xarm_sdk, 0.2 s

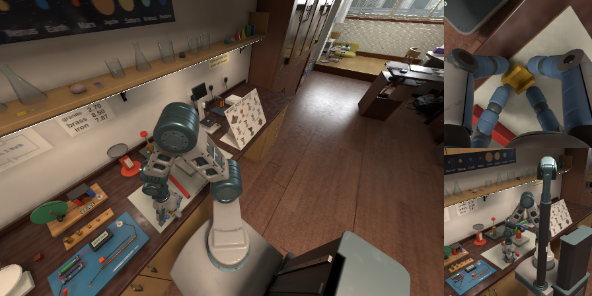R 363 63 37, 0 -1 -100, 99 12 0, 40, tips 0 -30 157, 30 0 158, 0 29 158, -30 0 157. Base. Camera -6 104 776, 47 -51 -72, -74 -68 0
arm.set_servo_cartesian([363.4, 62.6, 36.9, -179.8, 0.3, 96.9])
arm.set_gripper_position(213)
arm.move_thumb(0.0, -29.7, 157.4)
arm.move_index(29.5, 0.0, 157.7)
arm.move_middle(0.0, 29.4, 157.7)
arm.move_ring(-29.7, 0.0, 157.3)
base.move(0.0, 0.0, 0.0)

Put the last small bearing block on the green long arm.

arm.set_servo_cartesian([363.4, 62.7, 28.9, -180.0, 0.2, 96.9])
arm.set_gripper_position(159)
arm.move_thumb(0.0, -24.7, 157.4)
arm.move_index(23.6, 0.0, 157.7)
arm.move_middle(0.0, 23.4, 157.7)
arm.move_ring(-24.7, 0.0, 157.4)
